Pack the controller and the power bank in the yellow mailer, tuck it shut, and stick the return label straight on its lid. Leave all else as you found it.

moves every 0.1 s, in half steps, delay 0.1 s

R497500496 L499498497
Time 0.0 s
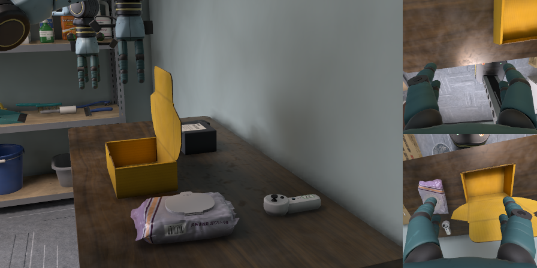C516 R457536504500600500484500599112t519434631i519566631m481566631r481434631e402502455 L413551575500600500516500401112t519566631i519434631m481434631r481566631e340499599

R497494496e501498503 L499494497
R497482496e501486503 L497480496e503482499
R497464496e501468503 L496462498e502466501
R495446497e501458507 L496446498e501452498
R495436497e499458515 L498436499e502444496
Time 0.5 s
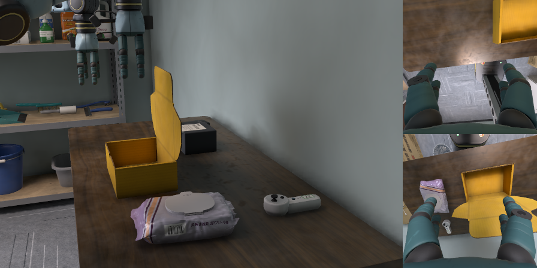C516 R457530504500600500484500599112t519434631i519566631m481566631r481434631e402497455 L413545575500600500516500401112t519566631i519434631m481434631r481566631e340494599

R496438498e500458513 L499438497e502444496
R497444496e501454507 L499444497e504446497
R497448496e501452503 L499446497e503448499
R497456496e501450498 L497452496e502450501
R497468496e502452492 L497466496e504458502
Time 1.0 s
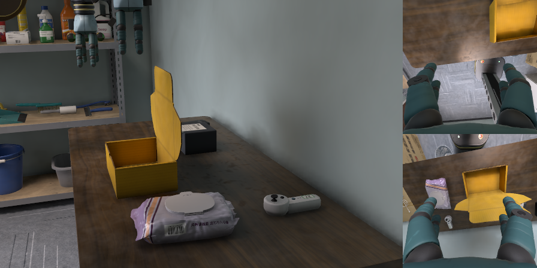C516 R457517504500600500484500599112t519434631i519566631m481566631r481434631e402486456 L413532575500600500516500401112t519566631i519434631m481434631r481566631e340482599

Re504472493
L498496499
hold
hold
hold
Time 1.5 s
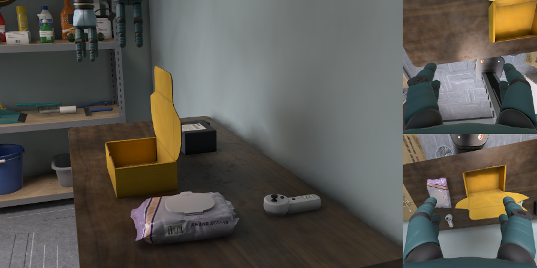C516 R457516504500600500484500599112t519434631i519566631m481566631r481434631e402482455 L413531575500600500516500401112t519566631i519434631m481434631r481566631e340479599

hold
L501496503501500498500
L510494516503500490500
L524490540506502480500e486504504
L537482571510502469500e476508508
L550474603515504458500e466512509
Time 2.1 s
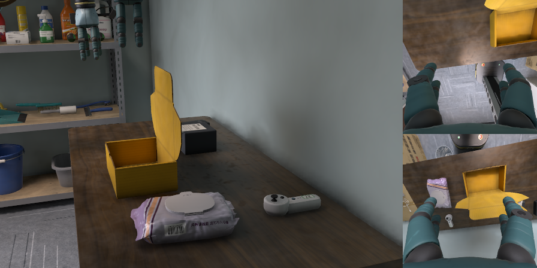C516 R457516504500600500484500599112t519434631i519566631m481566631r481434631e402482455 L417529582510600502516501401112t519566631i519434631m481434631r481566631e337480600

L554464637524506450500e456520515
L554454668534510443500e450526517
L547444699547514441500e446536521
L532438723560516441500e445548523
L515438738575518447500e447560524
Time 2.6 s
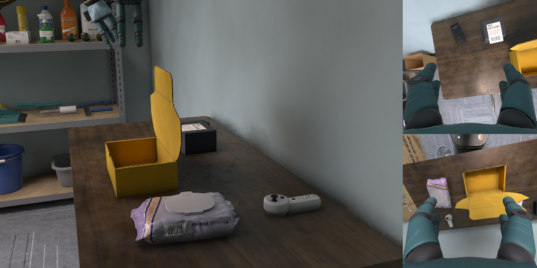C516 R457516504500600500484500599112t519434631i519566631m481566631r481434631e402482455 L430518626553580527511525404112t519566631i519434631m481434631r481566631e326487604

L498442741591520455500e456568524
L486450732604522469500e465580524
L483462708619526484500e481582524
L490476673629530500500e495586522
L511488625640534517500e512586520
